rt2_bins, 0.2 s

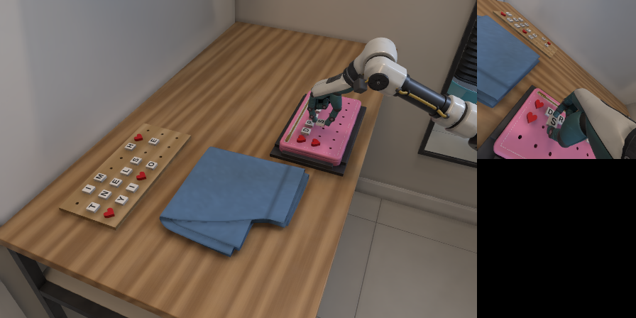R 529 -601 98, 1 0 -100, 94 -34 1, 10, tips 16 29 124, 15 63 126, 6 45 63, -10 43 56, -22 42 51. Base. Camera 688 289 710, 5 -76 -65, -100 -7 0

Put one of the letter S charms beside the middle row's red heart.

0 125 128 110 127 125 133 255 128 128 128 128 128 128 128 128 128 128 128 128 128 128 128 128 128 128
